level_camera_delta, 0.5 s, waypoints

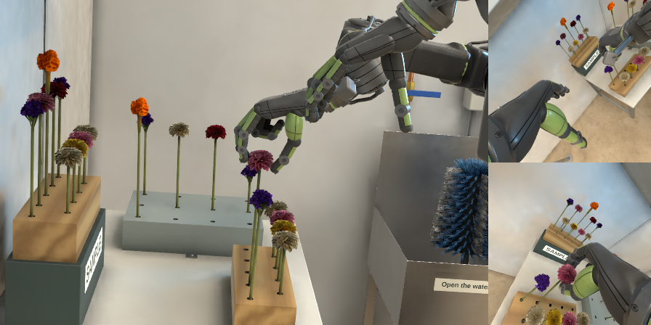R 53 334 1278, -26 97 2, -95 -26 16, 36, tips 15 21 124, 24 72 126, 6 71 125, -10 41 64, -21 39 58. L 168 204 1037, 0 100 0, 95 0 -31, 96, tips 15 12 123, 21 -106 124, 4 -106 125, -13 -107 122, -28 -104 102. Base. Camera 631, 2 26 97, 100 -8 0

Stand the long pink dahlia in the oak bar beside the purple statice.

R501506504498500500497t500501500i500499500m500500500r500500499l500500500 L500500500500500500500 B500500500
